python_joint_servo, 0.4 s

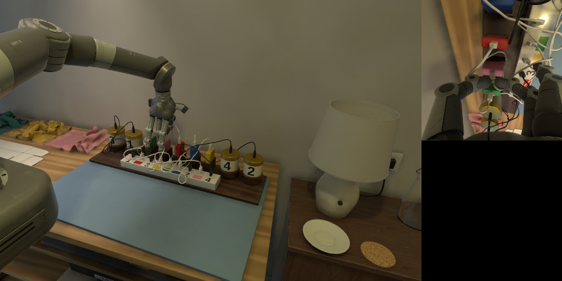R joints -34 82 -63 61 -82 -78 -4, 798 96 149, 13 7 -99, -99 -2 -13, 5, tips 0 -13 158, 30 94 176, 0 16 160, -30 95 176. Torso joints 976. Base. Camera -74 -423 627, 84 30 -45, 35 -93 4
arm.servo_j([-0.585, 1.437, -1.104, 1.061, -1.428, -1.357, -0.066])
arm.gripper.move(0.005)
arm.move_thumb(0.000, -0.013, 0.158)
arm.move_index(0.030, 0.094, 0.176)
arm.move_middle(0.000, 0.016, 0.160)
arm.move_ring(-0.030, 0.095, 0.176)
torso.move(0.976)
base.move(0.000, 0.000, 0.000)

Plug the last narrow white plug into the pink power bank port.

arm.servo_j([-0.590, 1.463, -1.121, 1.018, -1.461, -1.359, -0.007])
arm.gripper.move(0.000)
arm.move_thumb(0.000, 0.001, 0.149)
arm.move_middle(0.000, -0.008, 0.146)
arm.move_ring(-0.030, 0.095, 0.177)
